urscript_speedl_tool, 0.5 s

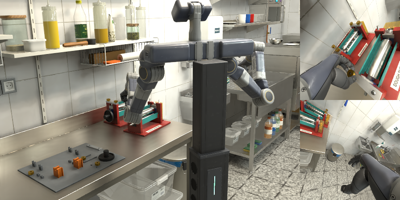R 560 407 1955, 0 100 0, -35 0 94, 70, tips 15 4 124, 24 89 126, 6 89 125, -10 41 65, -22 39 59. L -152 578 2017, 0 100 -1, 41 -1 -91, 14, tips 19 -31 124, 26 -59 125, 4 -62 125, -10 -42 56, -22 -42 51. Base. Camera 768, -1 26 97, 100 3 0

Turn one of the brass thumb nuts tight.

speedl(in_tool([0.000, 0.000, 0.000, 0.00, 0.00, 0.00]), a=5) # right
rq_move(68) # right
set_thumb([0.000, 0.000, 0.000]) # right
set_index([0.000, 0.000, 0.000]) # right
set_middle([0.000, 0.000, 0.000]) # right
set_ring([0.000, 0.000, 0.000]) # right
set_little([0.000, 0.000, 0.000]) # right
speedl(in_tool([0.000, -0.001, -0.002, 0.02, 0.01, 0.64]), a=5) # left
rq_move(255) # left
set_thumb([-0.007, -0.001, 0.001]) # left
set_index([0.000, 0.000, 0.000]) # left
set_middle([0.000, 0.000, 0.000]) # left
set_ring([0.001, -0.003, -0.003]) # left
set_little([0.000, 0.000, 0.000]) # left
set_base([0.000, 0.000, 0.000])
